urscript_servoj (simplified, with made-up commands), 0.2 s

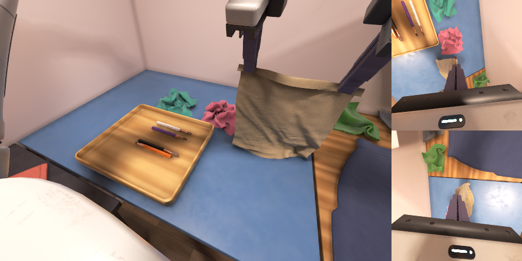R joints 131 17 -101 84 105 -84 -26, 536 -50 256, 45 1 -89, -89 -1 -45, 2. L joints 136 30 -107 92 106 -83 -31, 533 140 257, 45 1 -89, 89 1 45, 2. Torso joints 201. Base. Head 32 42. Camera 141 44 397, 63 39 -67, 53 -85 0
right: servoj([2.2892, 0.3023, -1.7685, 1.4627, 1.8295, -1.4700, -0.4593])
right: rq_move(251)
left: servoj([2.3660, 0.5294, -1.8647, 1.6083, 1.8451, -1.4487, -0.5403])
left: rq_move(251)
set_torso([0.201])
set_base([0.000, 0.000, 0.0000])
set_head([0.5582, 0.7333])

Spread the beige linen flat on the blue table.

right: servoj([2.3108, 0.3105, -1.7351, 1.4255, 1.7804, -1.4555, -0.5501])
right: rq_move(248)
left: servoj([2.4186, 0.4990, -1.8493, 1.5883, 1.8037, -1.4771, -0.4687])
left: rq_move(248)
set_base([0.000, 0.000, -0.0005])
set_head([0.5609, 0.7332])
